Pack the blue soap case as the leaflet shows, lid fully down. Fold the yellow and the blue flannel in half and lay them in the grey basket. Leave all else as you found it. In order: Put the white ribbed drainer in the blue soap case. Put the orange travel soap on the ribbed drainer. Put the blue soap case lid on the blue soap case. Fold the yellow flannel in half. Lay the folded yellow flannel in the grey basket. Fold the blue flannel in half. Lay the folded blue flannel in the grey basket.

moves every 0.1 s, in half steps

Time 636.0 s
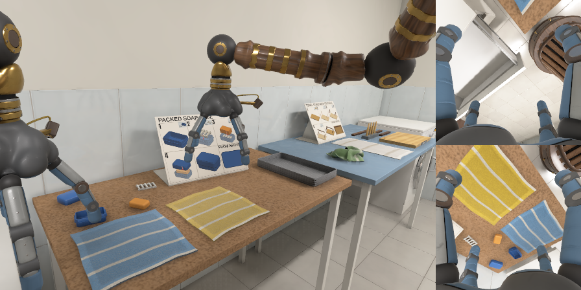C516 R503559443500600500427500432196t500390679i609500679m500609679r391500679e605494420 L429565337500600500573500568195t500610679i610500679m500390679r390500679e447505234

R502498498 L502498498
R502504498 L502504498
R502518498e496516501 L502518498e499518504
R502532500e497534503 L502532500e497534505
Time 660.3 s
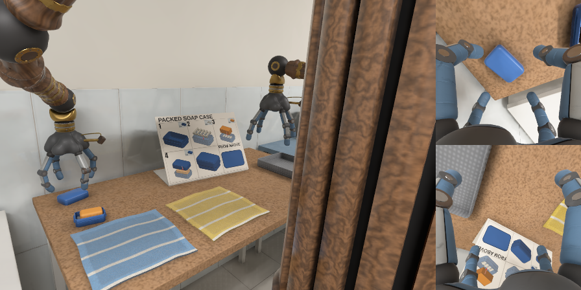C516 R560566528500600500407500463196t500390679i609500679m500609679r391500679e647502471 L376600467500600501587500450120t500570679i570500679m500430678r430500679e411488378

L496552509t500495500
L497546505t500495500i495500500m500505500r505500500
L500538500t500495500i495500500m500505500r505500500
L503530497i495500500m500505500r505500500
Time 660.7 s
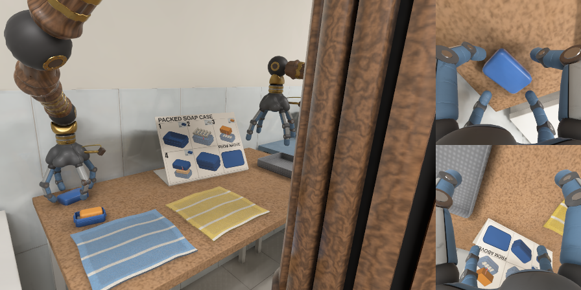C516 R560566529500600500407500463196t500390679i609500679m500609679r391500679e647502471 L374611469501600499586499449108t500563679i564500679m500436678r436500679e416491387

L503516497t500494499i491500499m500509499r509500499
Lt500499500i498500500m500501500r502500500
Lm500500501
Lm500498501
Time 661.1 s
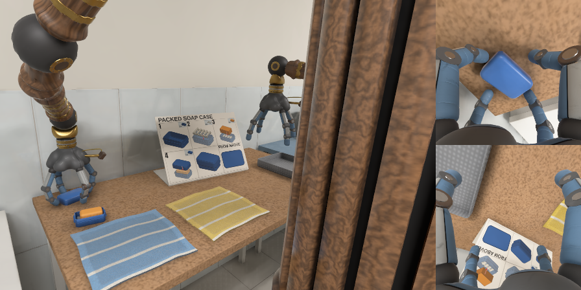C516 R560566529500600500407500463196t500390679i609500679m500609679r391500679e647502471 L375614469500600500586500449101t500560679i560500679m500439679r440500679e418491388

hold
hold
hold
L504496499
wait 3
Lt500495500i495500500m500505500r505500500
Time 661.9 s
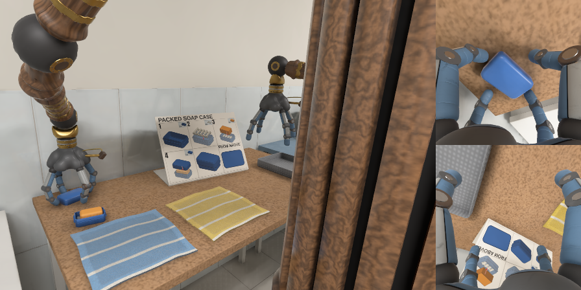C516 R560566529500600500407500463196t500390679i609500679m500609679r391500679e647502471 L375614469500600500586500449102t500561679i560500679m500439679r440500679e418491388

hold
Lt500495500m500505500
Lt500495500i495500500m500505500r505500500
Lt500495500i495500500m500505500r505500500
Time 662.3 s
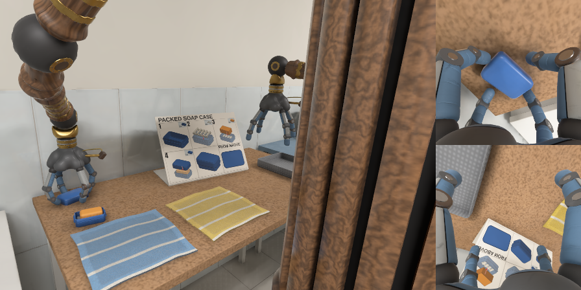C516 R560566529500600500407500463196t500390679i609500679m500609679r391500679e647502471 L375614469500600500586500449089t500554679i555500679m500446679r445500679e418491388

Lt500495500m500505500
Lt500495500i501500500m500505500r499500500
Lt500495500i501500500m500505500
L502496498t500495500m500505500
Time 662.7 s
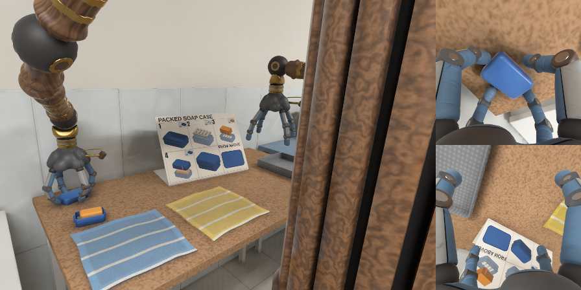C516 R560566529500600500407500463196t500390679i609500679m500609679r391500679e647502471 L375614469500600500586500449078t500548679i555500679m500451679r445500679e418491388

Lt500495500m500505500
Lt500495500m500505500
Lt500495500m500505500
Lt500495500m500505500
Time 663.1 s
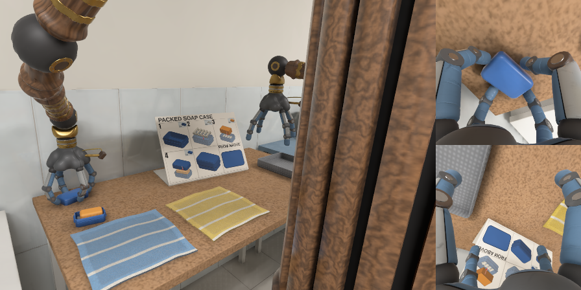C516 R560566529500600500407500463196t500390679i609500679m500609679r391500679e647502471 L375614469500600500586500449065t500541679i555500679m500457679r445500679e418491388

Lt500495500m500505500
Lt500495500m500505500
Lt500495500m500505500
Lt500499500i499500500m500501500
Lt500491496i485500496m500515494r515500496
